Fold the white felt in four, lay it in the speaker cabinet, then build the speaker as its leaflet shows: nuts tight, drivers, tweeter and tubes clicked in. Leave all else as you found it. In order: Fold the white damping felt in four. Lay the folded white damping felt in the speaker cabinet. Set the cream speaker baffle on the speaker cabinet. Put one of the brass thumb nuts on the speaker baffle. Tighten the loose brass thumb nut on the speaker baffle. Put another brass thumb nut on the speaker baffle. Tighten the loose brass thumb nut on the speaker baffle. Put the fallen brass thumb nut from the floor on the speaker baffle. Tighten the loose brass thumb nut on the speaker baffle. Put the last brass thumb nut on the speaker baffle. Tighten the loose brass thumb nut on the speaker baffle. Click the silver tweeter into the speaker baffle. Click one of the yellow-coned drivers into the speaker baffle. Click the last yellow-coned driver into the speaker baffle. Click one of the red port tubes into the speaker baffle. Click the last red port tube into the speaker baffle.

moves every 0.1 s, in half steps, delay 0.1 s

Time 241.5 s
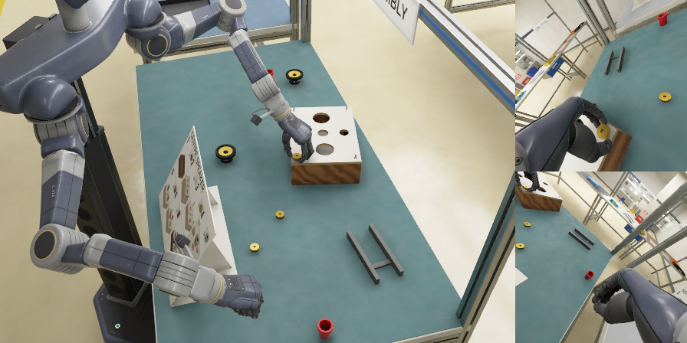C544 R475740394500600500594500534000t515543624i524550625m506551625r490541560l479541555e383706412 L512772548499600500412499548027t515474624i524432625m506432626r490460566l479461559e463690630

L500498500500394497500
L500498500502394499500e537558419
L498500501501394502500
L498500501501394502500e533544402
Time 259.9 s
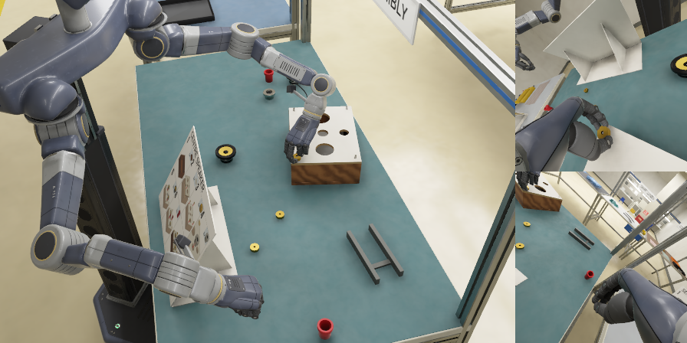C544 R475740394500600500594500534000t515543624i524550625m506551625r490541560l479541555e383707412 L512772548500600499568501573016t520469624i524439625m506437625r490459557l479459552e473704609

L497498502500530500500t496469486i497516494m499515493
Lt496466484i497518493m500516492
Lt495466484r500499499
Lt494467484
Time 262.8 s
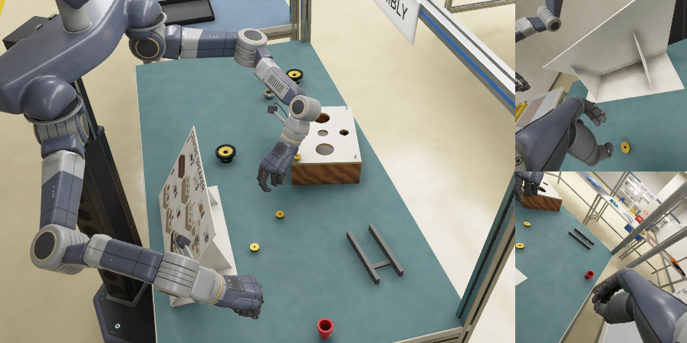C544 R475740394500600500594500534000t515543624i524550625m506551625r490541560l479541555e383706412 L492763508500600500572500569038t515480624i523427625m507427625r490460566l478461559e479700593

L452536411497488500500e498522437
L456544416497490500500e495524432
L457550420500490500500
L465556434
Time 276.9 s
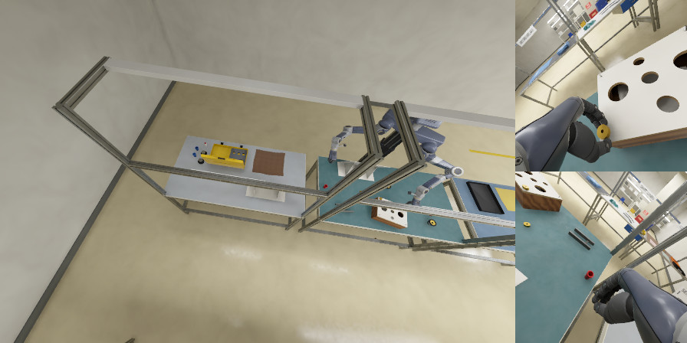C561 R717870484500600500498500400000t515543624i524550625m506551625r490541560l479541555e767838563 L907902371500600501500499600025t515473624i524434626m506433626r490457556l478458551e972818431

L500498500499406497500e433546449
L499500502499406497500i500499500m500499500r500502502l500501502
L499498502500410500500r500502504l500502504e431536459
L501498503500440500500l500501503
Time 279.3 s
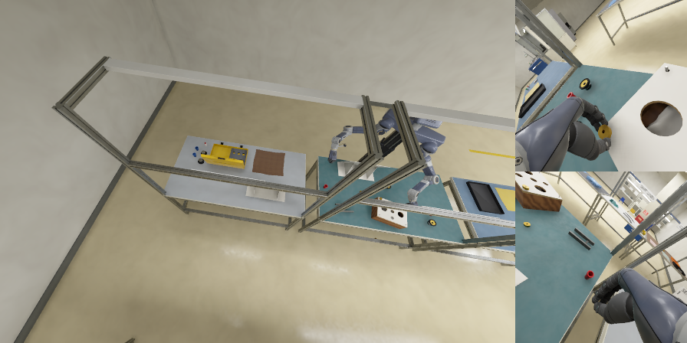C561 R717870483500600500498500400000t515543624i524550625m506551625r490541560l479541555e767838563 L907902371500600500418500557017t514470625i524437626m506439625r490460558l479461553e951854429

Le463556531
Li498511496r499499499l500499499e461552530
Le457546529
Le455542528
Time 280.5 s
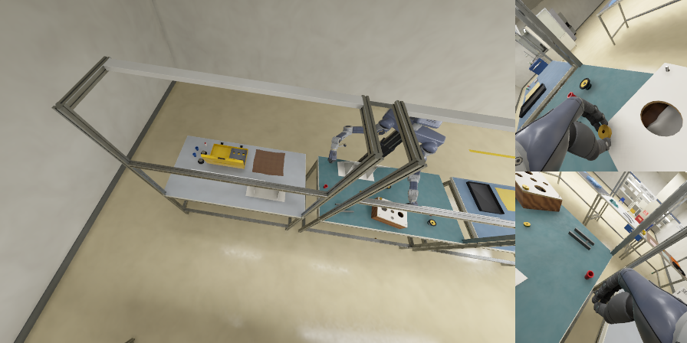C561 R717871483500600500498500400000t515543624i524550625m506551625r490541560l479541555e767838563 L907902371500600500418500558017t514470625i523437626m506439625r490457556l478458551e934875443

L503498502499602502500
L502500501499606502500
L501500503500602500500
L501498503500596500500t500482494
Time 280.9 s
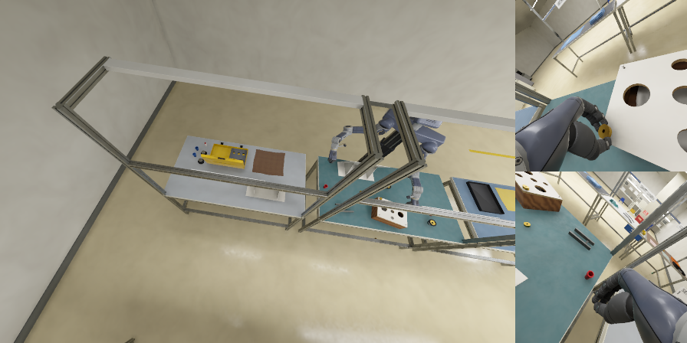C561 R717870484500600500498500400000t515543624i524550625m506551625r490541560l479541555e767838563 L907902371500600501474499597017t516470625i523436626m506439625r490457556l478458551e942879458

L501500503499596502500
L501500503499602502500
L499500504502606501500
L501500503502608501500
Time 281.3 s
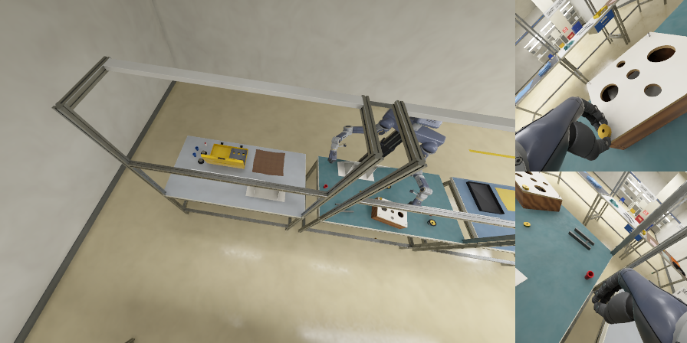C561 R717871483500600500498500400000t515543624i524550625m506551625r490541560l479541555e767838563 L907902371501600500546500589017t515469624i523436626m506439625r490457556l478458551e951876460

L502500504502608501500
L501498506502608501500t502484495m500508496
L501498506502608501500e500434409
L501498506502610501500
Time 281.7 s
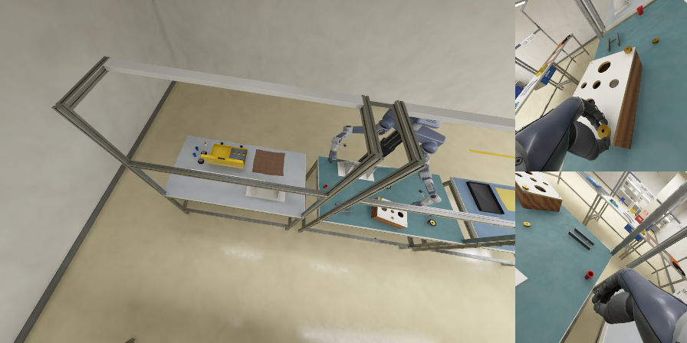C561 R717871483500600500498500400000t515543624i524550625m506551625r490541560l479541555e767838563 L907902371501600499596499529017t514469624i523436626m506438625r490457556l478458551e958864446

L501498506502610501500e466426399
L503498507503608499500
L503498507503608499500
L503498507503608499500
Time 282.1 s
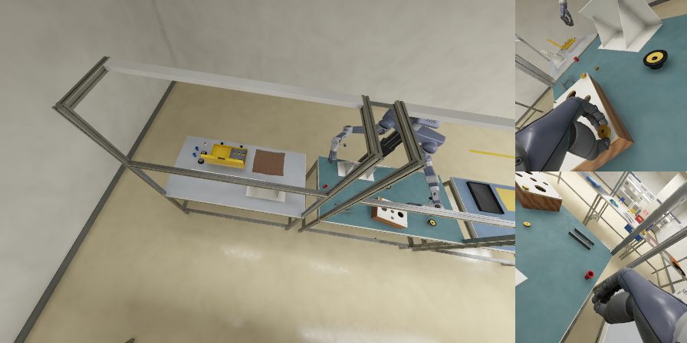C561 R717871483500600500498500400000t515543624i524550625m506551625r490541560l479541555e767838563 L907902370500600499587500450017t514469624i523436626m506438625r490457556l478458551e952849426

L504498505501608498500e415444437
L504496505499610497500
L504496505502584497500
L505496503502540497500
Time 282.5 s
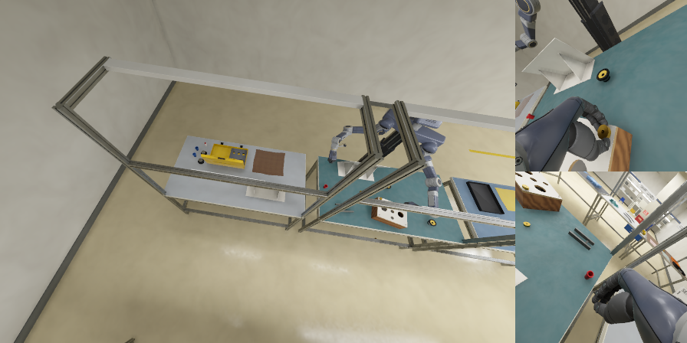C561 R717871483500600500498500400000t515543624i524550625m506551625r490541560l479541555e767838563 L907902371499600499523499403017t513470624i523437625m506439625r490457556l478458551e936839414

Lt503481495m500507498
hold
hold
Lt502490498i500505499m500504499
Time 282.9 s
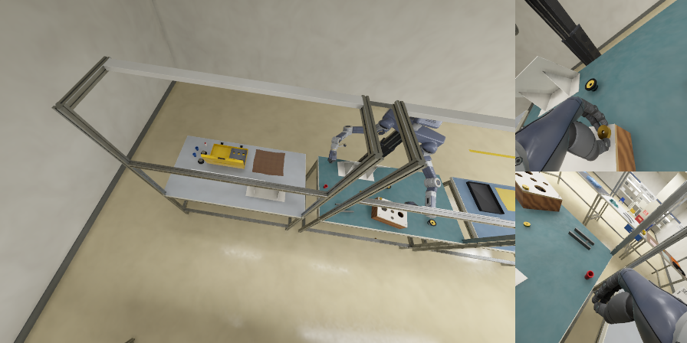C561 R717871483500600500498500400000t515543624i524550625m506551625r490541560l479541555e767838563 L907902371499600500505500400017t513471625i523437625m506439625r490457556l478458551e932837412

L504498501500490500500t501500500i500499500m500500499
L504498501500454500500t500502500i500498500m500499500
L506498502500414500500t500503499i499497499m500498499
L505498503500394500500t501504500i500497500m500497500e573536538
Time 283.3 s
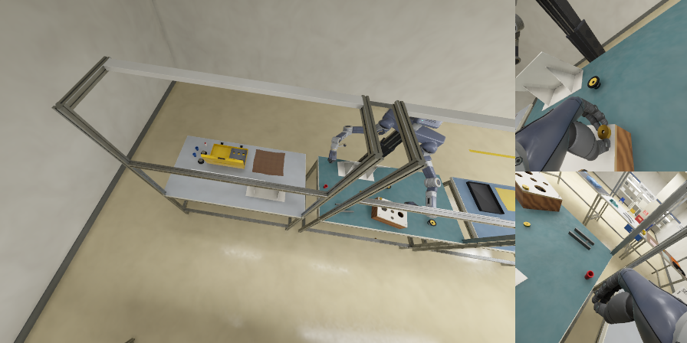C561 R717871484500600500498500400000t515543624i524550625m506551625r490541560l479541555e767838563 L907902371500600500519500402021t513472625i523436626m506437626r490457556l478458551e934838413

L502500501500390500500t501503500m500498499
L500498500502390501500e576550567
L499496502501390503500
L499496502501388503500
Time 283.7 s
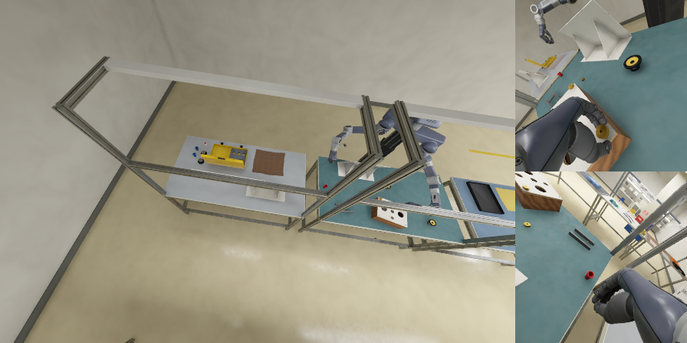C561 R717870483500600500498500400000t515543624i524550625m506551625r490541560l479541555e767838563 L908903371501600500583499444028t513476625i523433626m506433625r490457556l478458551e951848424

L499496502501388503500m500502499e542558592
L501496503499390502500
L501498503500392500500m500501500
L499498502500394500500t500499500m500500501r500501501l500500501
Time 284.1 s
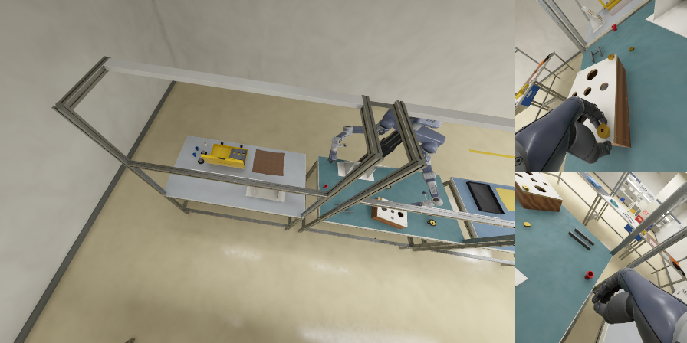C561 R717870483500600500498500400000t515543624i524550625m506551625r490541560l479541555e767838563 L908902371501600500597499524028t513476625i524432626m506434625r490457556l478458551e961861445

L500498500499394502500
L502498501499392502500
L501498503500392500500t501500500m500499500r500500503l501502502
L502500501501392498500t501499500r500501504l500501503e445534504
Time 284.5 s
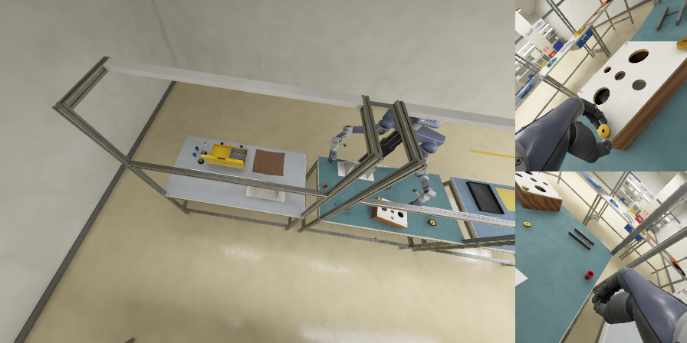C561 R717871483500600500498500400000t515543624i524550625m506551625r490541560l479541555e767838563 L907902371499600500550500586027t513475625i523432626m506433626r490458557l478458552e956872459

L500500500501392498500r500501503l501502505
L502500501501392498500m501499500r500502504e449510457
L502502501501392498500r500502504l500500503
L502502501501392498500t501500500l500500502e449484424
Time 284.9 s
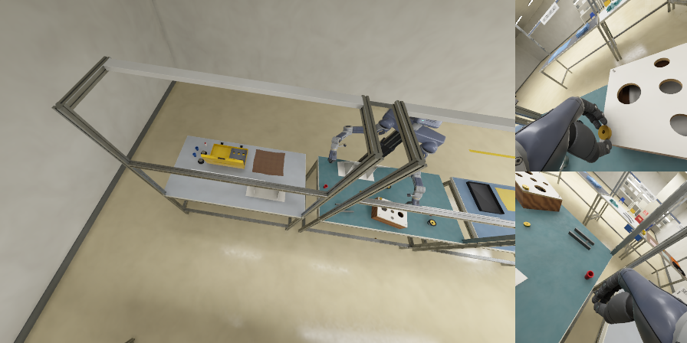C561 R717871484500600500498500400000t515543624i524550625m506551625r490541560l479541555e767838563 L907902371499600500472500596027t514474625i523432626m506432626r490459561l478460556e944878456

L502500501501398498500r500500502
L502500501501436498500r500500502l501500501
L501500503l501500501
hold
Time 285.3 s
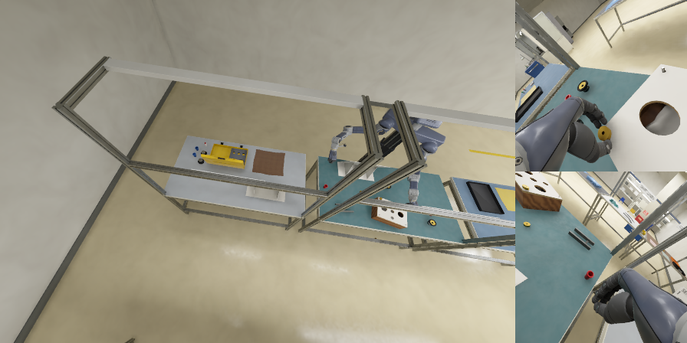C561 R717871483500600500498500400000t515543624i524550625m506551625r490541560l479541555e767838563 L907902370499600499418500558028t515475625i523432626m507432626r490460565l478460558e934875444

L502498504501500498500l500501501
hold
Lt500494500i500505500m500505500
Li500506500m500506500
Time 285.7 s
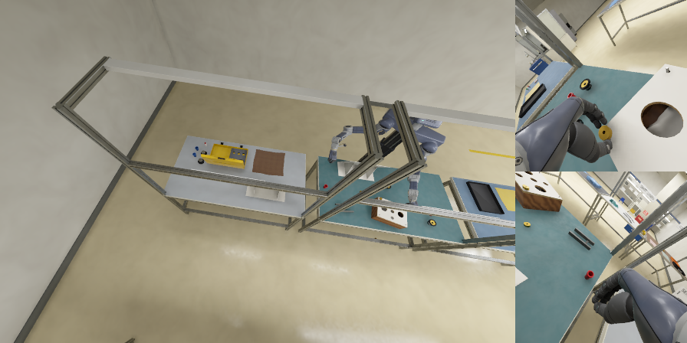C561 R717870484500600500498500400000t515543624i524550625m506551625r490541560l479541555e767838563 L907902371500600499418500557028t515475625i523432626m507432626r490460566l479461559e934875443

Lt500499500i500506500m500506500
Li500504500m500506500
Lt501494499i500503499m500502499
Lt501486497i499505498m499504498r500499499l501499498
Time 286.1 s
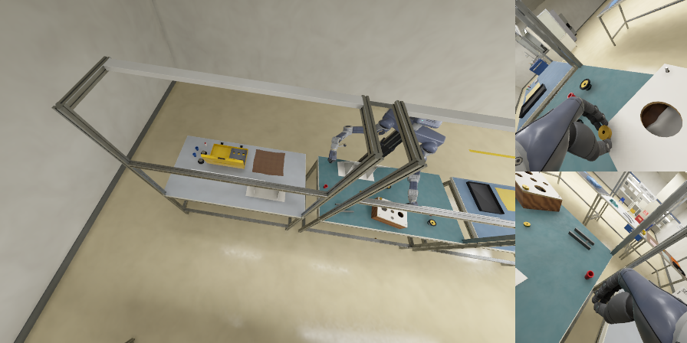C561 R717871484500600500498500400000t515543624i524550625m506551625r490541560l479541555e767838563 L907902371500600500418500557021t515474625i524437626m507438626r490460566l478461560e934875443

Lt502479494i499508497m499506496r500500497
L502500501t502478493i499509497m499507496l501500497
Lm500508497r500500497l501500497
L503500499500498500500t503481494i498510497r500500497
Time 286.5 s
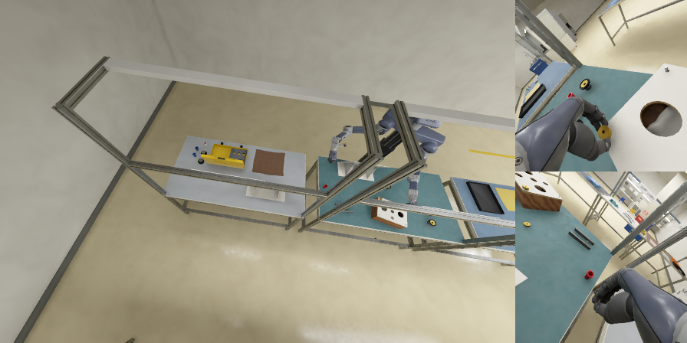C561 R717871484500600500498500400000t515543624i524550625m506551625r490541560l479541555e767838563 L907902371500600500418500557018t514471625i524438626m506438625r490460563l479460557e934875443

Lr500500497l500500498
Lr500500497l500500498
L503500499500508500500
L504500501502546501500r500499497l500499498e529508529
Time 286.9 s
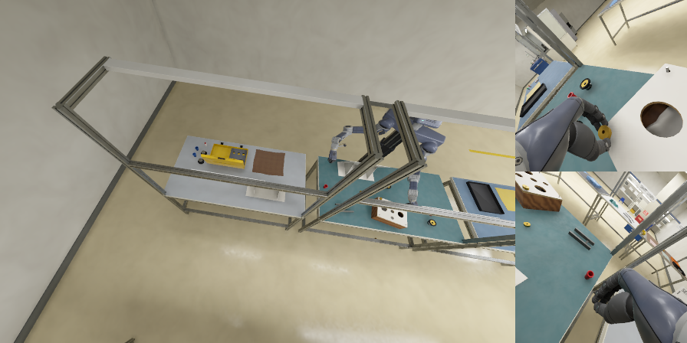C561 R717871484500600500498500400000t515543624i524550625m506551625r490541560l479541555e767838563 L907902371500600500417500556018t514471625i524438626m506438625r490460560l479461554e934875443

L504500501502586501500
L502500501499604502500e551516572
L502500501499608502500m500506497r499499499l500499498
L502500501500608500500e550496547
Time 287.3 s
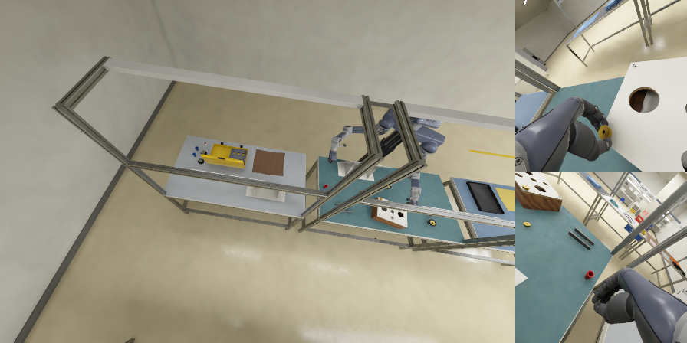C561 R717871484500600500498500400000t515543624i524550625m506551625r490541560l479541555e767838563 L907902371500600501457499590018t516471625i524438626m506439625r490460557l479460552e942877453

L501500503500608500500
L501500503499610502500t500481494r500498499
L501500503499610502500
L502500504501608503500
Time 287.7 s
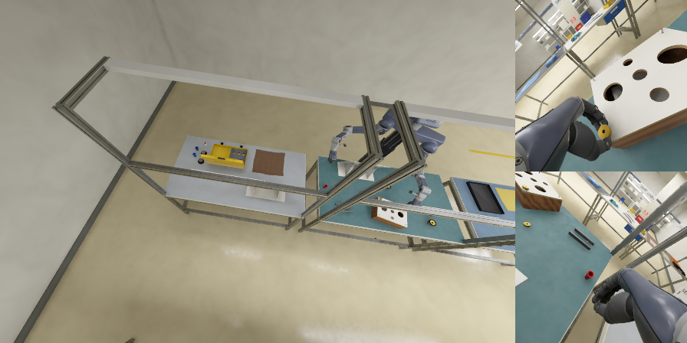C561 R717871483500600500498500400000t515543624i524550625m506551625r490541560l479541555e767838563 L907902371501600500536499593018t516471624i524437626m507438625r490459557l478459551e953874459

L502500504502608501500
L502500504502608501500
L502500504501610503500e501440415
L502500504501610503500
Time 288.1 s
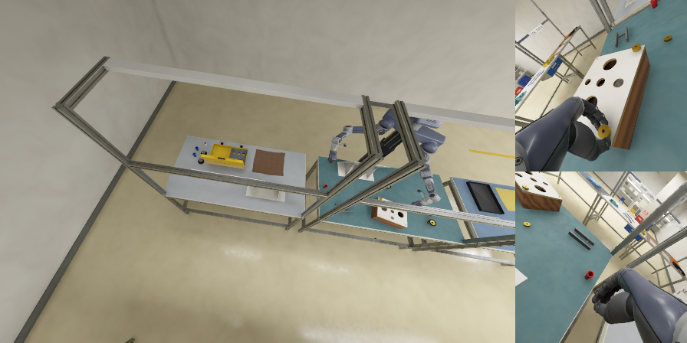C561 R717871483500600500498500400000t515543624i524550625m506551625r490541560l479541555e767838563 L907902371501600500592499539018t515470624i524437626m507438625r490457556l478459551e961863448

L502500504500608500500
L502500504500608500500
L502500504500610500500e432436410
L502500504501610498500
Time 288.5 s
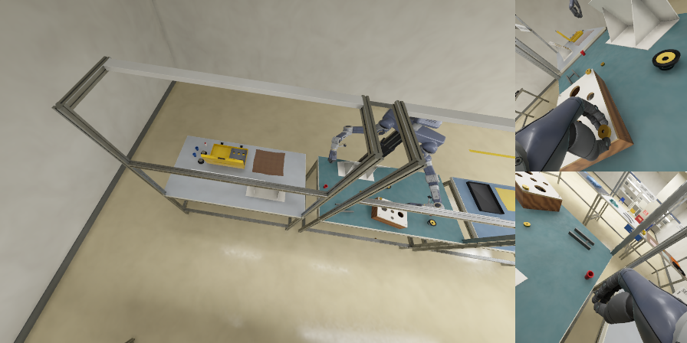C561 R717871483500600500498500400000t515543624i524550625m506551625r490541560l479541555e767838563 L907902370500600499592500460018t514470624i524437626m507437625r490457556l478459551e954850428

L504500505501608498500t503483495i498512496m499509497l500499500
L505498503501606498500
L505498503501600498500
L503498502500562500500
